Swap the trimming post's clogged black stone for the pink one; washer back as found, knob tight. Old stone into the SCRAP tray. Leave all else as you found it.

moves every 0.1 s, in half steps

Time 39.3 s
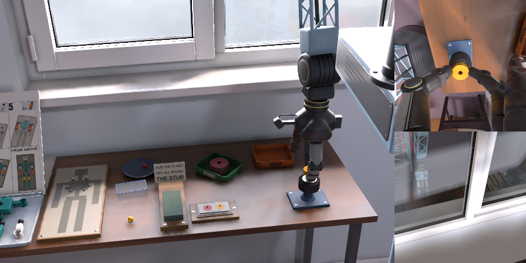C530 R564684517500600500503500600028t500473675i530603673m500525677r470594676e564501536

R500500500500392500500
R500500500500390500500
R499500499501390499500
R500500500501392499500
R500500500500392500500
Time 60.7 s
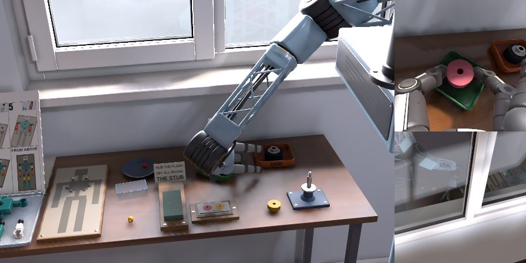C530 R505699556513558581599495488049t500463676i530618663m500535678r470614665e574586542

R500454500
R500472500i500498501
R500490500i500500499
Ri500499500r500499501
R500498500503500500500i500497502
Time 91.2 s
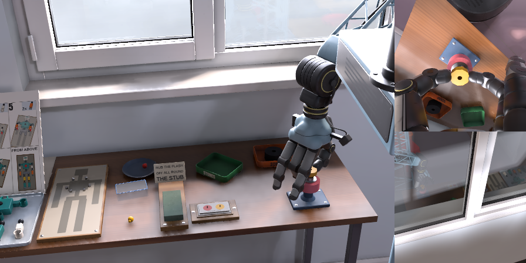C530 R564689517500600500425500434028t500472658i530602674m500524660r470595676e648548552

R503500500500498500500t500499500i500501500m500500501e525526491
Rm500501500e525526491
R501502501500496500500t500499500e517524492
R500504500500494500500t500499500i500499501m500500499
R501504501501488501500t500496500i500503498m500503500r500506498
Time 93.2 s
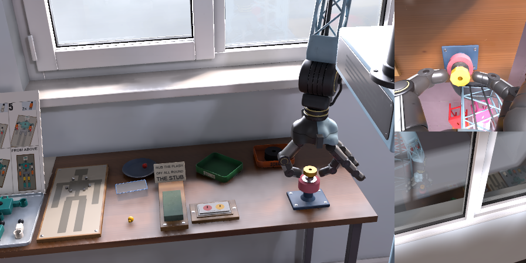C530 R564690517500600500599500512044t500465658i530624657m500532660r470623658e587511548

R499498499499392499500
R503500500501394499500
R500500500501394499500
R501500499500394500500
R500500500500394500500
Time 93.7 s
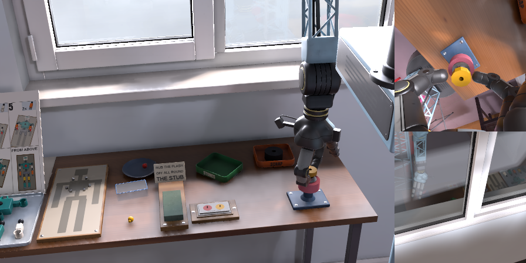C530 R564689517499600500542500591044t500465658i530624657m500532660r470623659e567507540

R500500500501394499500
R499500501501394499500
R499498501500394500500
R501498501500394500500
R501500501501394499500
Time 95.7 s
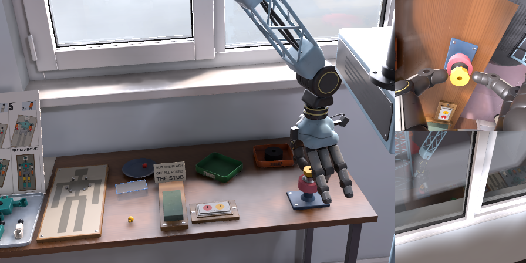C530 R564689518500600500536500407043t500465658i530624657m500532660r470623659e503528484

R501500499500398500500
R501502499501400501500
R503502500501402501500
R501500501501404501500
R500500500501404501500e483576427
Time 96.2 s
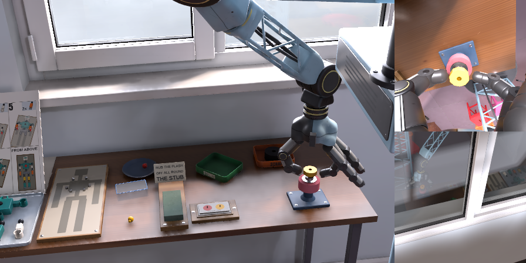C530 R564689518501600499597499474043t500465658i530624657m500532660r470623659e494545464

R501502499501404501500
R501502499501412501500e492574434
R503500500501434501500e498574438
R503500500500460500500e501570441
R501500499500482500500
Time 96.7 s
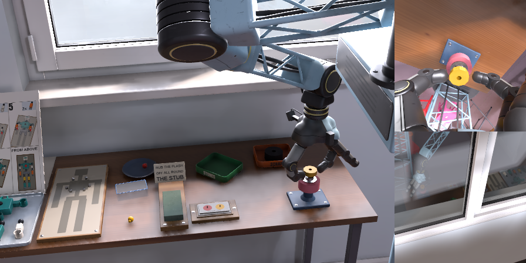C530 R564688518501600500587499550043t500465658i530624657m500532660r470623659e492565445

hold
hold
hold
R500500500t500504500m500498500r500502498e502512493
R500502503t500507500m500495500e504524486
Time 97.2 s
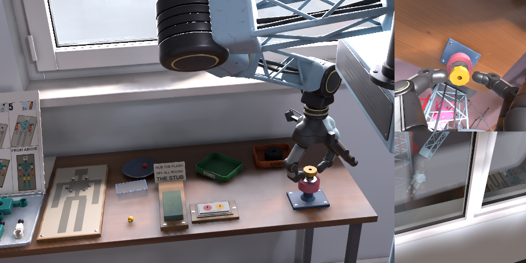C530 R564689518500600500586500551043t500466658i530624657m500532660r470623659e493567444

R501502501500502500500t500510500m500491500e503520489
R500500500t500505500m500490500
R501498501500502500500t500498499m500495500
R503500500500506500500t500499499m500498499
R501500501500526500500t500504497i500496503m500493496r500499500
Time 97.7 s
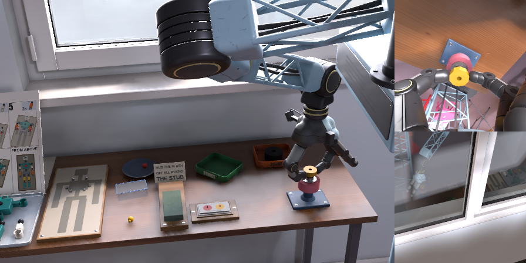C530 R564689518500600500587500550032t500470659i530624657m500525661r470622659e493569442

R500500500500548500500t500509496i500493506m500489494r500495504
R499500499500572500500t500508497i500492506m500491496r500492506e499446547
R500498500500590500500t500508497i500492506m500489495r500493505
R500498500500596500500t500509497i500492506m500488495r500496503e502430560
R499498501500598500500i500492505r500499501
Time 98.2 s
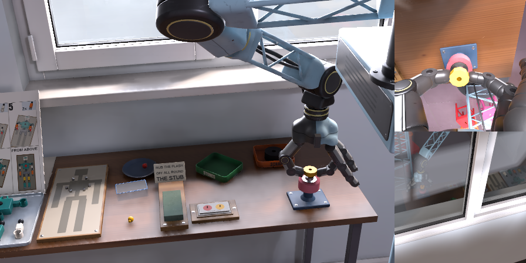C530 R564689518500600500600500492029t500471658i530615664m500523659r470608670e493555455

R499498501499598499500t500510496i500492505m500486494
R500498503499598499500i500492505m500485494r500501499e517432568
R501498501499598499500i500493504
R501498501499598499500i500493504
R501498501499598499500i500493504r500497502
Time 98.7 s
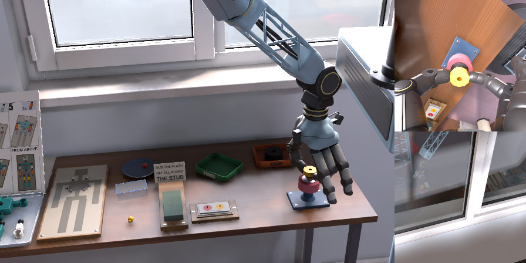C530 R564689517500600500554500416028t500472658i530604671m500524659r470608670e498536474

R501498501500600500500r500495503e540436577
R501498501500604500500i500495503e544442576
R501500501499606499500i500495503r500498501
R501500501499608499500r500498501
R501498501499608499500
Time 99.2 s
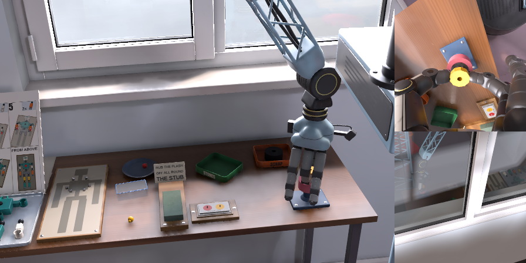C530 R564689518500600500453500412028t500472657i530595676m500524659r470603673e511520495

R501498501499608501500
R503500500499608501500r500498501e577462584
R503500500497608500500
R501500499499608499500
R501500499500608500500r500498501
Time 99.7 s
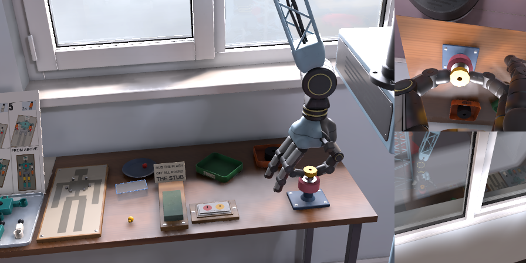C530 R564689518500600500400500493028t500472657i530594677m500524659r470601674e530510515

R501500499499608501500
R501500499499608501500
R501500499499608501500
R500502497499608501500
R500502497499606501500
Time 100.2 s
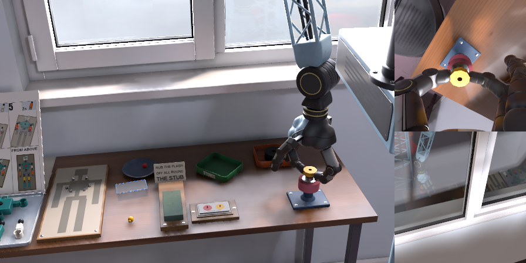C530 R564690518500600500442500582028t500472657i530594677m500524659r470600674e547507528

R500500497497606500500
R499500496499608499500e542500526
R499502496500608500500
R499502496500606500500
R500500497499606501500e548504527
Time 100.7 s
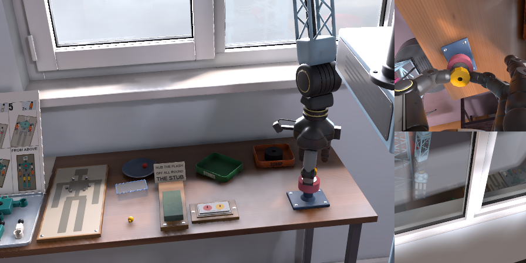C530 R564690518500600500539500592028t500473657i530594677m500524659r470600674e560507536

R500500497499608501500
R497500497500608500500
R499500499500606500500
R499500499500606500500
R499500499500608500500
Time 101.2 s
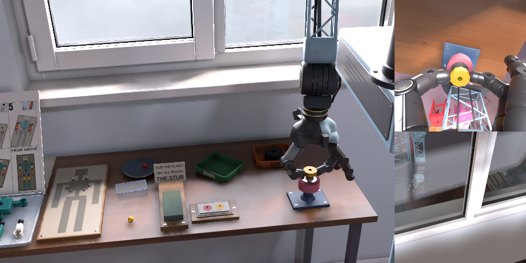C530 R564690517501600500599500516028t500473657i530594677m500524660r470600674e575508543

R499500499500608500500
R500500500501606501500
R500500500501606501500
R500500500500608500500
R500500500500608500500
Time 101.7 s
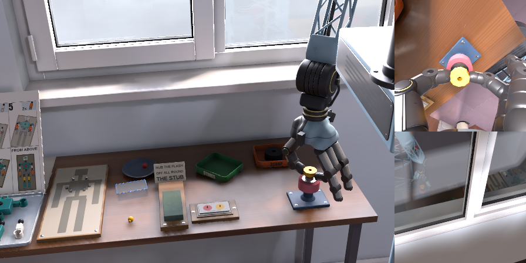C530 R564690517501600500573499432028t500472658i530594677m500524660r470600674e601517552

R500500500501608501500
R501500501501606501500e614558514
R501500501501604501500
R501500501501602501500t500509497m500484492r500498500
R501498501501602501500
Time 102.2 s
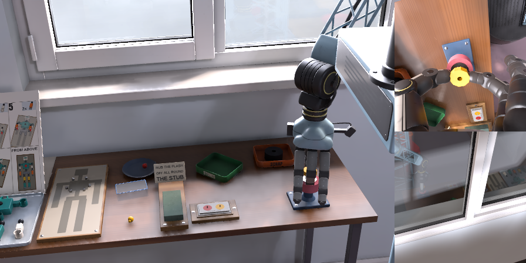C530 R564690517501600500482500402028t500472658i530594677m500524660r470600675e630533555

R501498501500596500500
R501500501500576500500r500497501e589576485
R503500500501552501500e590584478
R503498500501526501500e563554484
hold
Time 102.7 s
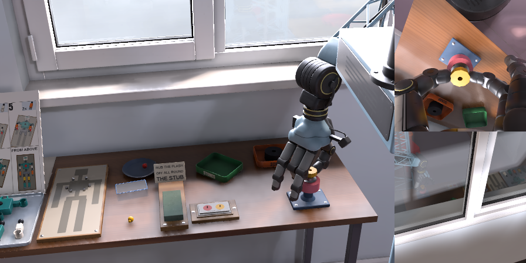C530 R564690517500600500423500436028t500473658i530594677m500524660r470596676e651552551

hold
hold
Rt500504498m500491496e513510496
Rt500499500m500499500e517522492
R503500500500496500500m500501500e520520493
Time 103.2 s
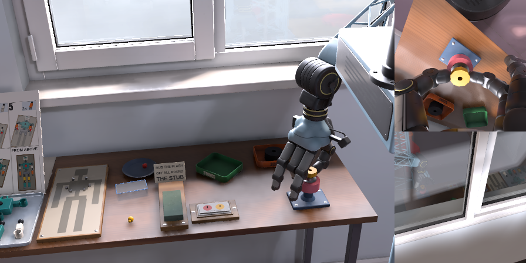C530 R564690517500600500423500437029t500472658i530594677m500525660r470595676e653554550

R503500500500494500500t500499500e517518492
R500500500500492500500t500499500e510510496
R500500500500488500500t500498500m500500499
R500500500500470500500t500495500i500502499m500504499r500502499
R500500500500446500500t500494500i500516491m500506500r500514492
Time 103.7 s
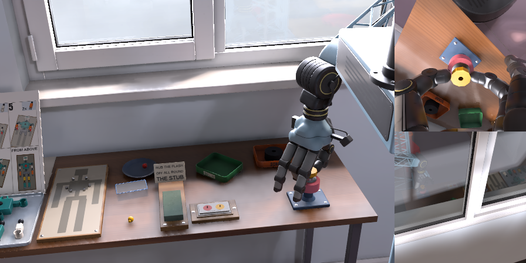C530 R564690517500600500431500427034t500470658i530595677m500528660r470595676e654555550

R499500499500424500500i500520488m500506500r500520489
R500500500500410500500i500520487m500503500r500518489
R500500500500404500500i500515490r500513491
R499500499500402500500i500510493m500499500r500511491
R499500499500402500500i500507494r500508494
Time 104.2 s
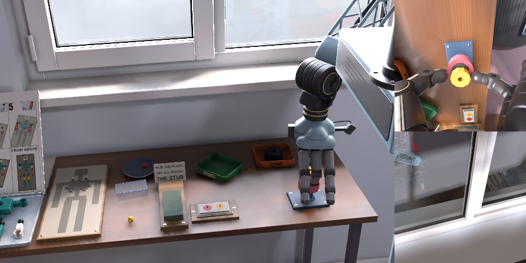C530 R564690517500600500506500400044t500466658i530621660m500533660r470618662e636538554

R500498500500400500500i500503497r500506496
R500498500500396500500i500504496r500503498
R499500499500394500500i500505496
R499500499499394499500
R500500500499394499500i500505496
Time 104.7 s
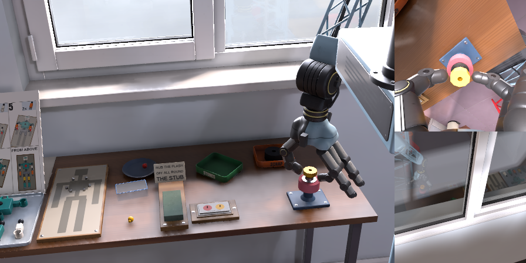C530 R564690517500600500586500449043t500465658i530623658m500532660r470625657e611522554

R500498500500392500500i500502498
R501500499500392500500
R501500499500394500500
R500500500500394500500i500502498
R500498500501392499500
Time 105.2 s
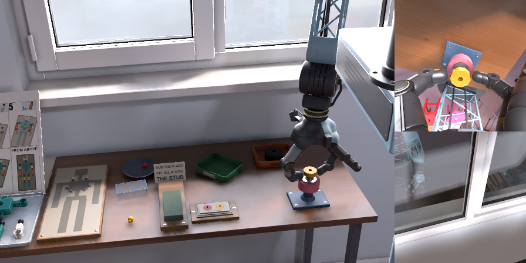C530 R564690517499600500593501537043t500465658i530623659m500532660r470625657e585511548

R500500500501392499500
R500500500501394499500
R500500500501394499500
R501500499499394499500
R500500500499394499500
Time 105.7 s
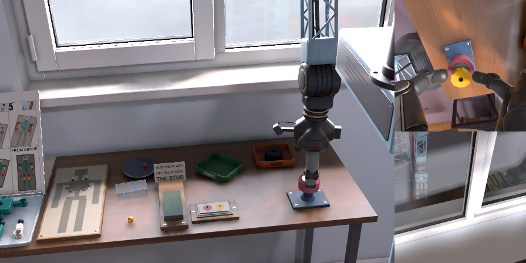C530 R564690517500600500508500600043t500465658i530623659m500532660r470625657e565508539

R500498500501394499500
R500498500503394500500
R500498500500394500500
R501500501500394500500
R500500503500394500500
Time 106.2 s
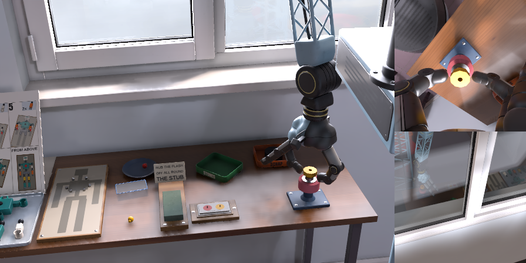C530 R564690517500600500426500567043t500465658i530623659m500532660r470625657e552507532

R500500500501394499500
R500498500501394499500
R499498499500394500500
R500500500500394500500
R501500501503394500500e428518444
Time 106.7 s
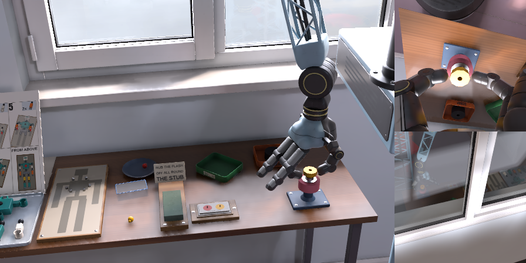C530 R564690518500600499407500463043t500465658i530623659m500532660r470625657e538508522

R500500500503394500500e420522435
R499500499500394500500
R500500500500394500500e419534422
R503500500503394500500
R499500499503394500500
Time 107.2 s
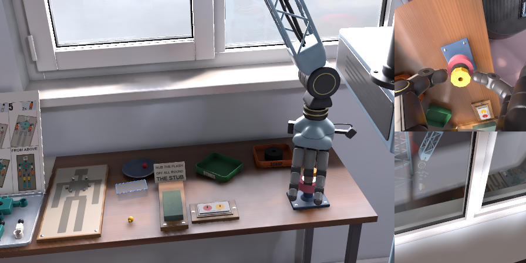C530 R564689518500600499482499402043t500465658i530623659m500532660r470625657e517516503

R500500500503394500500
R504500502501396501500
R501500499501398501500
R500500500503398500500
R500500500503398500500
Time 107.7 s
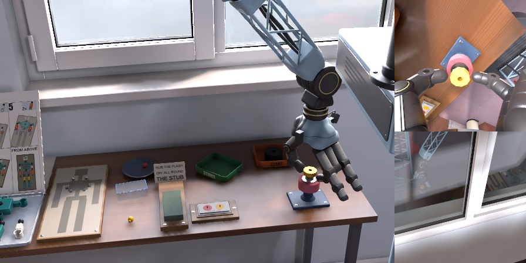C530 R564689518500600500572500430043t500465658i530623659m500532660r470625657e501531481

R501502499500400500500
R503502500500402500500
R503502500501414501500
R501500499501436501500e483570432
R500500500501462501500
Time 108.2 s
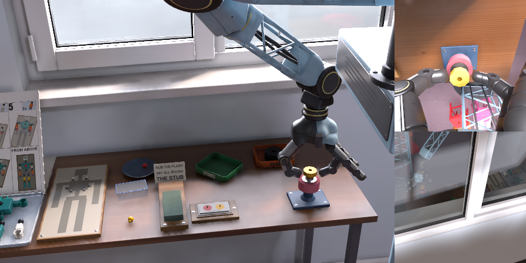C530 R564689518500600500600500501043t500465658i530623659m500532660r470625657e494548462

R500500500501484501500
hold
hold
hold
Rt500504500i500502498m500497500
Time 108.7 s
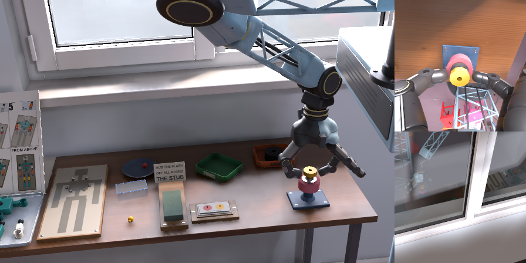C530 R564689518500600500599500512043t500465658i530623659m500532660r470625657e493551459

Rt500508500m500494500
R501498499500502500500t500511500m500491500
Rt500505500m500495500
R500500500500502500500t500498499m500495500
R503500500500506500500t500501498i500502498m500495498
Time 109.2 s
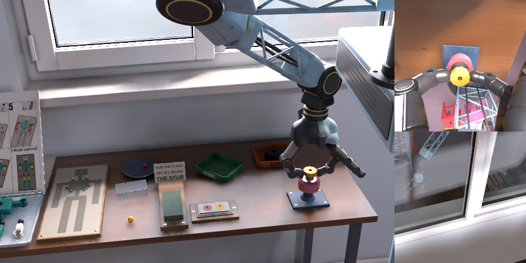C530 R564689518500600500599500511030t500471659i530622659m500525660r470625657e493550459

R501500499500526500500t500508495i500499501m500485493r500497503
R500500500500548500500t500516492i500496504m500477487r500493506e507468532
R500500500499572499500t500517491i500492506m500475485r500491508
R500498500499588499500t500518492i500491507m500474486r500492507
R500498500500596500500i500492506r500492506e526438568
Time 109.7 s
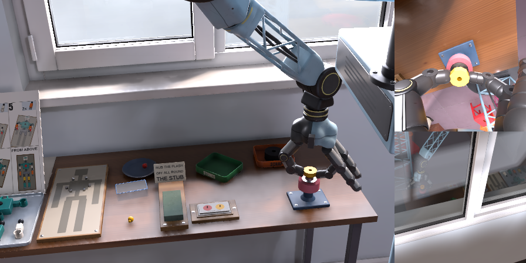C530 R564690517500600500592500461026t500473657i530615665m500522659r470617664e496540470

R500496500500598500500i500492505r500492506
R500498500499600499500i500494504m500474486r500494504
R501498501499602499500i500495503r500495503
R501498501500602500500t500515493i500494503m500475487r500498502e549440579
R500498500500604500500i500495503r500496502
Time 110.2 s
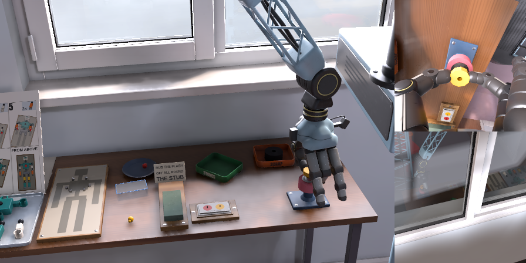C530 R564690518500600501523501403026t500473657i530605672m500523659r470607670e507524490

R500498500497608500500i500495502m500476487r500495503e565446584
R501498501497608500500i500495502
R501498501500608500500i500496502m500477488r500495502
R500498500500608500500t500514494i500495502
R501498499499608501500
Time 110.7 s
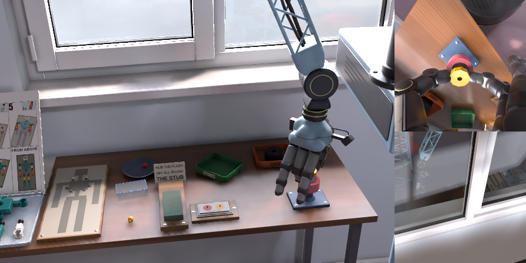C530 R564690518500600501429501429026t500473658i530598675m500523659r470600674e525512511

R501498499499608501500r500495502
R501500499497606500500
R501500499497606500500
R501500499499608501500m500478488r500497501
R500500497500608500500
